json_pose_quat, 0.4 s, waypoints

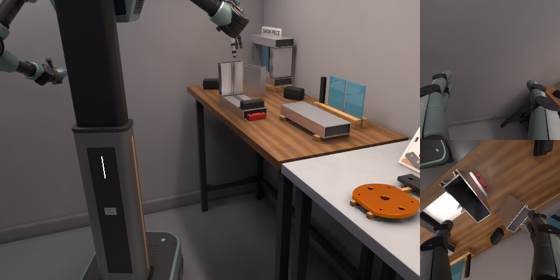R 475 -504 1141, 12 -16 -98, 98 -16 15, 126, tips 0 -75 145, 12 74 147, -12 74 146. L 379 331 1057, 98 0 -20, 8 -94 34, 126, tips 0 75 145, 12 -74 147, -12 -74 147. Base. Camera -1343 -481 1386, 93 6 -37, 6 -100 -4
{"right": {"position": [0.475, -0.504, 1.141], "rotation": [0.100, 0.762, 0.640, -0.004], "gripper": 0.126, "thumb": [0.000, -0.075, 0.145], "index": [0.012, 0.074, 0.147], "middle": [-0.012, 0.074, 0.146]}, "left": {"position": [0.379, 0.331, 1.057], "rotation": [0.111, 0.763, 0.140, 0.621], "gripper": 0.126, "thumb": [0.000, 0.075, 0.145], "index": [0.012, -0.074, 0.147], "middle": [-0.012, -0.074, 0.147]}, "base": [0.000, 0.000, 0.000]}

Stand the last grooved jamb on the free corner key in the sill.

{"right": {"position": [0.507, -0.533, 1.145], "rotation": [0.114, 0.896, 0.427, 0.039], "thumb": [0.000, -0.074, 0.146], "middle": [-0.012, 0.074, 0.147]}}
